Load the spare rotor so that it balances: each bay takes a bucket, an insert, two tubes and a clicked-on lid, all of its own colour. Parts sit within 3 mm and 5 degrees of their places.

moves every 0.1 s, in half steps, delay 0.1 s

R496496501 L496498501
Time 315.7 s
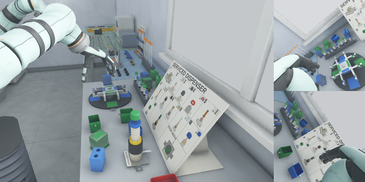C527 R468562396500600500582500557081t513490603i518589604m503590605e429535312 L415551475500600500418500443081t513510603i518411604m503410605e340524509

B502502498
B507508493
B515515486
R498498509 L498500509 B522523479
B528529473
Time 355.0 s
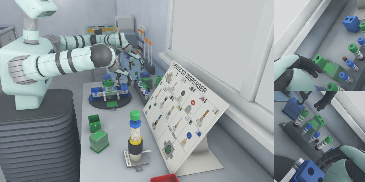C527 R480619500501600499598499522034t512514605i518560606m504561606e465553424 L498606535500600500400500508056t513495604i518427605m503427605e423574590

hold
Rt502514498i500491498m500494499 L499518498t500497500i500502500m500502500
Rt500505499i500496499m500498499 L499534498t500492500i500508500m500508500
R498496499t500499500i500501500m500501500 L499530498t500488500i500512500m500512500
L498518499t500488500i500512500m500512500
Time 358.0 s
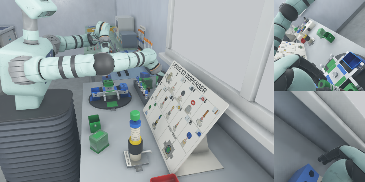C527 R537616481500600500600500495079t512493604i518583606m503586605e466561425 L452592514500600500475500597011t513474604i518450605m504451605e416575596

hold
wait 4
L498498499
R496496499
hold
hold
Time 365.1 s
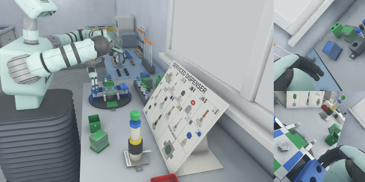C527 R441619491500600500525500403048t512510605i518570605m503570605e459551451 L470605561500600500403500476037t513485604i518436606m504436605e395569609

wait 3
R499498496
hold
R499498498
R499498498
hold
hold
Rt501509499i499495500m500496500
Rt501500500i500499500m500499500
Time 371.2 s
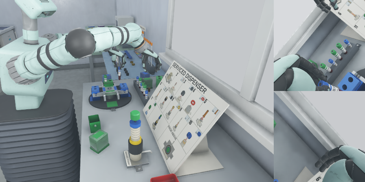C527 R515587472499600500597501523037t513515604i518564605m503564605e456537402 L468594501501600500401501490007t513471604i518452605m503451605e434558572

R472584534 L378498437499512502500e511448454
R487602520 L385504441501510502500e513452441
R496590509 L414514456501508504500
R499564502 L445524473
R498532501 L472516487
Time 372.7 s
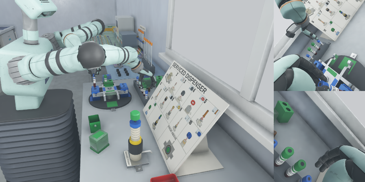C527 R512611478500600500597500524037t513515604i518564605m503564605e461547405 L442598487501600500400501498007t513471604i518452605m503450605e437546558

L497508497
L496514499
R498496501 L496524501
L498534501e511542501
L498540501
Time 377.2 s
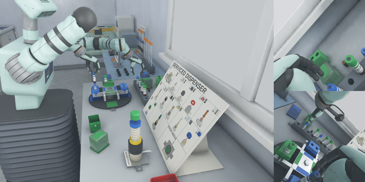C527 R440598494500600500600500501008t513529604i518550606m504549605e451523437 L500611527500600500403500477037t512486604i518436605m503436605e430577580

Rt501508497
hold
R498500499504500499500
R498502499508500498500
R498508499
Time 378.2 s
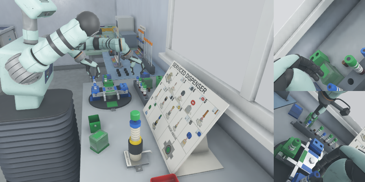C527 R440606495501600504600499501008t513528604i518550606m504548604e453528440 L500611527500600500403500477037t512486604i518436605m503436605e430577580

R498532499
R498520499
hold
hold
Rt501510497
Rt501508498
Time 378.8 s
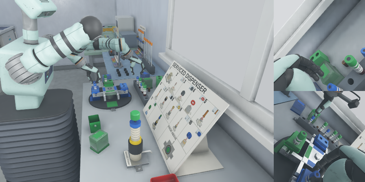C527 R440612495501600504600499501008t513528604i518550606m504548604e454531442 L500611527500600500403500477037t512486604i518436605m503436605e430577580

Rt501506498i500495498 L498500499t501498500i500502500m500502500
Rt500502500i500498500m500499500 L498516499t501492500i500508500m500508500
Rt500499500i500501500m500501500 L500530500t500489500i500511500m500512500
R498496499t500499500i500502500m500502500 L500528500t500489500i500511500m500512500
Rt500498500i500502500m500502500 L498518499t500491500i500508500
R498492499t500498500i500503500m500503500 Lt500493501m500505500
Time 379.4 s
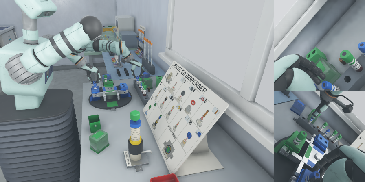C527 R440611495501600504600499501012t513527604i518551606m504550604e454531442 L500617527500600500403500477015t513475604i518447605m503448605e430580580

R497484497t500494500i500507500m500506500 L498500499t500499501i500504500m500503500
R498460494500510500500t500489500i500512500m500512501 Lt500501499i499502499m500500499
R501436487500524500500t500484500i500515500m500516501 Lt501497498i499505498m501501499
R505426465498546501500t500482500i500517500m500519501e484464469 Lt501494497
R509430440498566501500t500481500i500518499m500519500e485468460 Lt501493498
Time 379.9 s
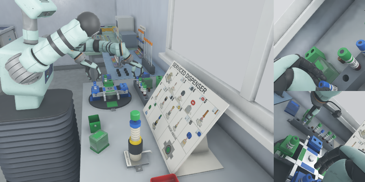C527 R440601492502600504599499488038t513514604i518565606m504564605e451524437 L500618527500600500403500477010t513474604i518451605m503451604e430581580

R511450425498574501500t500485500i500515500m500516500e491476457 Lt501492498i500505499m500503500
R512468418498576501500e498490455 Lm500503499
R514482418498578501500 Lm500504499
R513492422498578501500 L498496499t501492498i499506498
R513496424498578501500 L498490499t501491498m500504499
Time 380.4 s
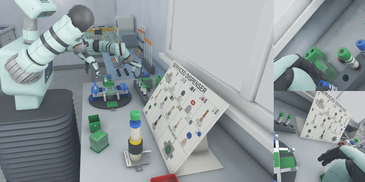C527 R444591472502600502568500427074t513496605i518583606m503582606e451521424 L500618527500600500403500477008t513472604i518451605m504451605e430581580

R512498427498578501500 L498482499
R510502427498578501500 L498464499
R512506427498576501500 L497442497
R512508427498576501500 L491420490
R510512427499578502500 L480408478
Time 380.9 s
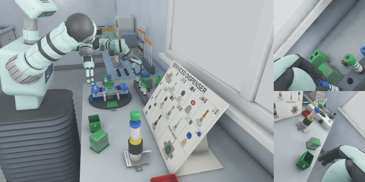C527 R447592452502600500502500400074t513496605i518583606m503583606e452528405 L500609527500600500403500477008t513472604i517451605m503452605e431574579

R510518429499576502500 L457424453
R510522429498574501500 L436448428t500490496i500507498m500504498
R510532429500576500500 L426474416t500488496i500508498m500505498
R509544433500576500500 L427494418i500508497
R509562442500574500500 L442510439t501488496i499508497
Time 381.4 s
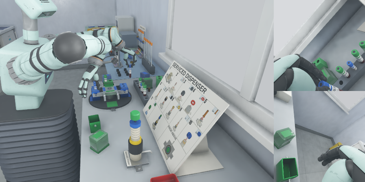C527 R451600432500600500434500425074t513496605i518583606m503583606e447542382 L486595510500600500403501477007t512472604i518452605m503452605e435561573

R507574455500568500500 L466518464i499508497m501506498
R504572474500554500500 L483514484
R500558492499538498500
R498530499499520498500 Lt501492498i500505499m500504498
hold
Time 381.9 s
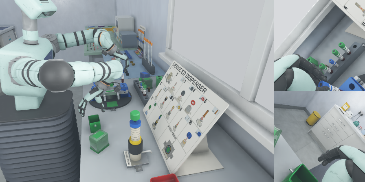C527 R452618423499600500405499467074t513496605i518583606m503583606e443553372 L479598503500600500403500477007t513472604i518452605m504452606e436560570

hold
L496498501
R499498502
hold
hold
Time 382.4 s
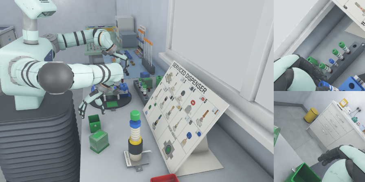C527 R452618423500600500405500468074t513496605i518583606m503583606e443553372 L479598503500600500403500477008t513473604i518452606m503452605e436560570

L497498503
R496496501
hold
hold
L498498501499500496500
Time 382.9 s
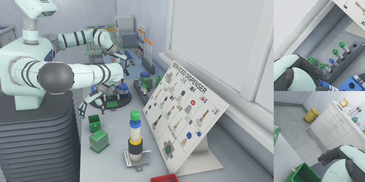C527 R452618423500600500405500468074t513496605i518583606m503583606e443553372 L479598503500600500403500477008t513473604i518452606m503452605e436560570

L500502500498500492500
L500508500
L498514501
L496522501
L496532501
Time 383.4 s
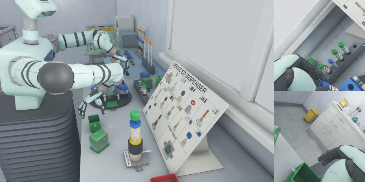C527 R452618423500600500405500468074t513496605i518583606m503583606e443553372 L480602503503600499403503477008t513473604i518452606m503452605e436563570

L498538501e501538498
L498538501e501538498
L497530503e500528500
L496518501e500520500
L496506501
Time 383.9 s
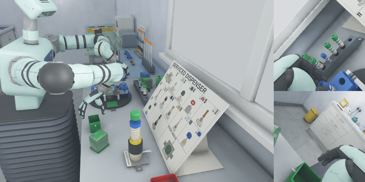C527 R452618423500600500405500468074t513496605i518583606m503583606e443553372 L480611503503600499403503477008t513473604i518452606m503452605e436571570

hold
hold
hold
R499516502t500503500i500499500m500498500 Lt500493498i500503498
R501532504t500508500i500493500m500492500 Lt500498499i500501499m500501499
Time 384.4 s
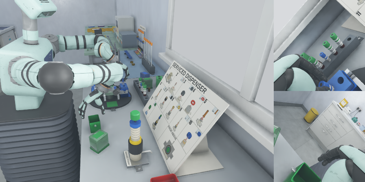C527 R452620423500600500405500468073t513497605i518583606m503582606e444554372 L479611503503600499403503477008t513473604i518452606m503452605e436571570

R501528502t500512500i500490500m500489500 L498496501t500501500i500499500m500499500
R498516501t500511500i500491499m500488500 L498494501t500501500i500499500m500499500
R496506501t500511500i500492499m500488500 L496490501t500502500i500498500m500498500
Rt500511500i500490500m500488500 L495484503t500502500i500497500m500497500
Rt500509500i500489500m500495500 L492464508500508500500t500506500i500492500m500492500
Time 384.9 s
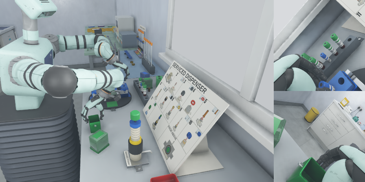C527 R452625424500600500405500468044t513511605i518569605m503567606e445556373 L479610503503600499403503477013t512475604i518450605m503450605e436570571

Rt500502500i500499500m500500499 L486448518500518500500t500510500i500487500m500488500
R499492502t500510498i499497499m500498498 L465452547500538500500t500515500i500484500m500484500
R499482502500498500500t501518497i499493499m500495498 L445464572501558502500t500518500i499483500m500483500
R497462505500492500500i499490499m500493499 L437480583501570502500t500519500i499483500m500482500e409544611
R497442511500482500500t501519496i500487498m500490498 L437492583501574502500t500517500i500484500m500484500e398550599
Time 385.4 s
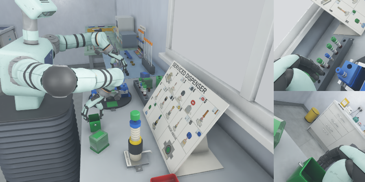C527 R453621424500600500406500465041t513513605i517567605m503567605e444554373 L469600516502600499402502518054t512495605i518428606m503428605e422572591

R505428534498462501500i500486498 L442500577501574502500t500510500e394542584
R511422559498442501500i500487498 L445504574502574501500t500504500e397530566
R516438576500432500500 L446512576502574501500e402526553
R518460584500430500500 L443520575501574502500e409524540
R519474586499430498500 L446538570501572502500e422530527
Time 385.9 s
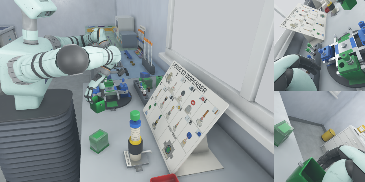C527 R456605440499600500436499423041t513513604i518566605m503566605e454543392 L454603537501600499437501577074t512504605i518418606m503418605e394580609

R517482587501428498500 L450556563501568502500
R517490587502428499500 L468560542501552502500
R519496588500430500500 L484554517501534502500
R522500593502432499500 L495532503502516501500
R522504593502436499500
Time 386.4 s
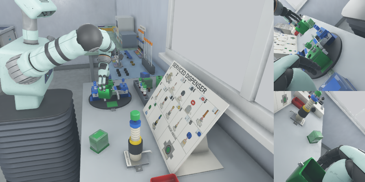C527 R462603465500600499498499400041t513513604i518566605m503566605e458534422 L447617547500600500473500596074t512504605i518418606m503418605e385588610

R514512571502452499500
R507520544502470499500
R503516518 L497496497
R501504502504496499500
hold
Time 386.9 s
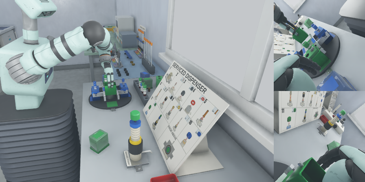C527 R465607477500600499524499403041t513513604i518566605m503566605e458534433 L447617547500600500473500596074t512504605i518418606m503418605e385588610

hold
L498498499
hold
R499498496 L499498496
L498496494
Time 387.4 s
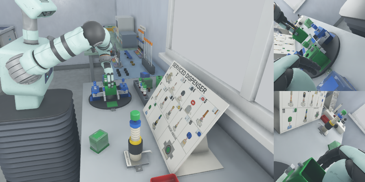C527 R465607477500600500524500403041t513513604i518566605m503566605e458535433 L447617547500600500473500596074t512504605i518418606m503418605e385588610

hold
Rt500520496
hold
hold
R499498496
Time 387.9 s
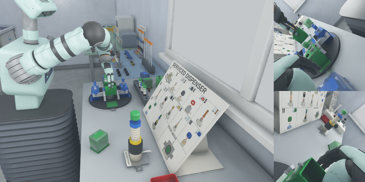C527 R465607477500600500524500403041t512513604i518566605m503566605e458535433 L447617547500600500473500596074t512504605i518418606m503418605e386588610

R500502494498498501500
R500510494
R499520496
R498530499
R499538498
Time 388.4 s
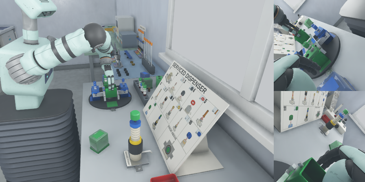C527 R465612476500600499525499403041t512513604i518566605m503566605e459538433 L447617547500600500473500596074t512504605i518418606m503418605e386588610

R499540496e514540505
R497538497
R498530499
R498520499
R497508497
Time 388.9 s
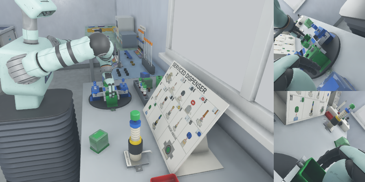C527 R465622476500600499525499403041t512513604i518566605m503566605e462546435 L447617547500600500473500596074t512504605i518418606m503418605e385588610

hold
hold
Rt500515498i500491499m501493499 L499518498t501498500i500502500m501502500
Rt500505500i500497500m500498500 L501536498t501493500i500507500m501508500
Rt500499500i500501500m500501500 L501532498t500489500i500511500m500512500
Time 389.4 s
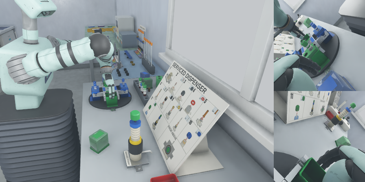C527 R465622476500600499525499403042t512512605i518566605m504566605e462546435 L448621547500600500473500596069t513502605i518420606m504420605e385591610

R498494499t500499500i500501500 L499518498t500490500i500510500m500512500
R499490498t500499500i500502500m500502500 L498508499t500490500i500510500m500512500
R499484498500498500500t500498500i500502500m500502500 Lt500490500i500510500m500511500
R502464499500490500500t500494500i500506500m500506500 Lt500491500i500510500m500505500
R509442504500476500500t500494500 Lt500503500i500506500m500500499
